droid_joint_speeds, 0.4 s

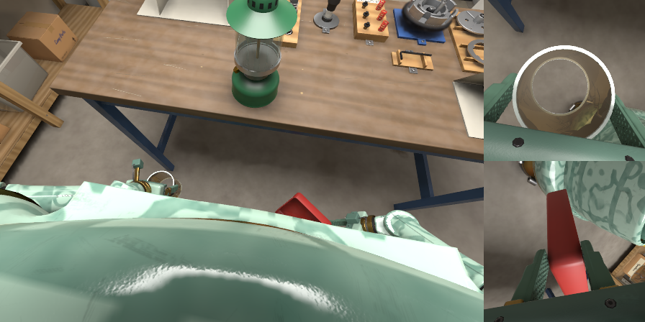R joints 1 52 -43 76 116 -55 -55, 218 -309 563, -10 60 -79, -73 50 47, 40. L joints 8 66 -71 112 6 -53 -79, 254 337 618, 38 2 -92, 0 -100 -2, 103. Torso joints 292. Base. Head 10 69. Camera 140 10 1300, 36 6 -93, 17 -99 0

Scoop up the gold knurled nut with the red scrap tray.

[-0.02, -0.04, 0.03, -0.05, -0.02, -0.08, 0.04, 0.76, 0.02, -0.02, -0.03, -0.04, 0.08, 0.02, -0.06, 0.15, 0.090, 0.000, 0.000, 0.000, 0.00, 0.00]
